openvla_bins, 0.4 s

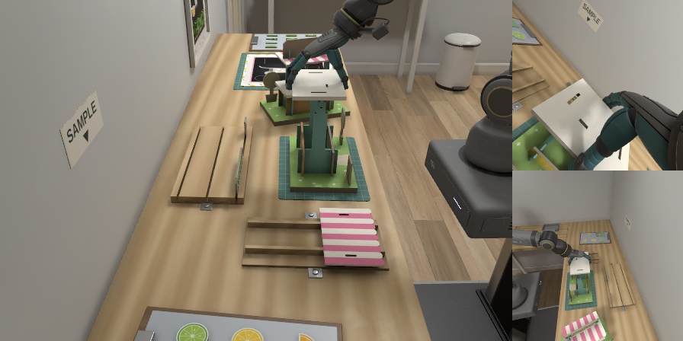R 122 -169 907, 1 86 51, -100 0 1, 81, tips 13 -15 101, 18 96 100, 4 92 104. Base. Camera 1385, -1 -84 -55

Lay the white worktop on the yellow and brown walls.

133 135 142 127 129 128 255 128 128 128 128 128 128 128 128 128 128 128 128
